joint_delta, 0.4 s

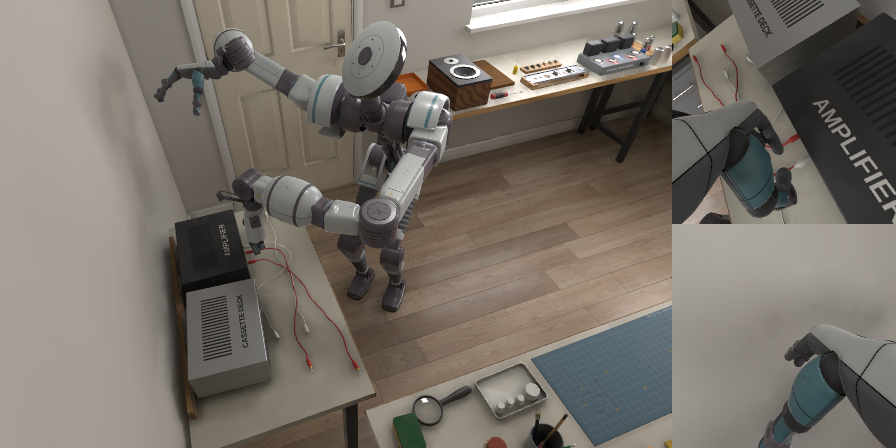R joints 85 108 -11 138 63 -100 129, 494 -536 553, 75 -12 -65, 1 -98 19, 119, tips 21 -14 152, 30 130 154, 6 130 155. L joints 117 1 -88 95 78 -99 138, 587 -275 109, -32 -33 -89, -63 -62 46, 12, tips 24 -36 133, 26 -82 136, 8 -55 92. Torso joints 346. Base. Camera 1464 499 1277, -64 -32 -70, -42 91 -4

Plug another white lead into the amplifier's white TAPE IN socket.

R500500500500500500500500 L540512494574471512400501t500500500i500500500m500500500 B500500500
